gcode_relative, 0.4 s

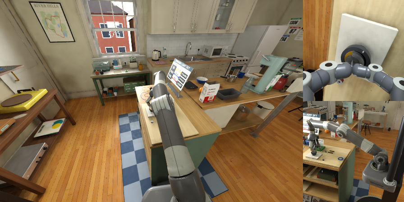R 730 67 89, -18 24 -96, 31 -91 -28, 0, tips 0 -14 158, 30 95 176, 0 7 160, -30 105 172. Base. Camera 4 148 683, 80 -8 -59, -10 -99 0

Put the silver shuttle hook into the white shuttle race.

G91 G1 X1.1 Y-4.5 Z-1.2
